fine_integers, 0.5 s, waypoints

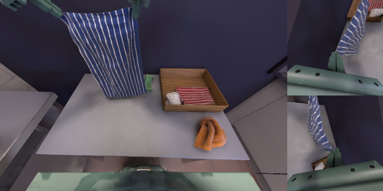R 537 26 1263, 55 23 -80, 83 -8 55, 2. L 539 271 1264, 60 -29 -75, -80 -13 -58, 1. Base. Head 0 52. Camera 153 1 1336, 62 0 -79, 0 -100 0
53668,2573,126302,19656,19542,8518,194,53925,27148,126381,-19779,19087,-9847,144,0,0,0,3,9076

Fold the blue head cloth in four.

52372,2328,127514,19848,19637,8468,556,52681,26961,127583,-19963,19261,-9927,0,-1,-13,-2,21,9068
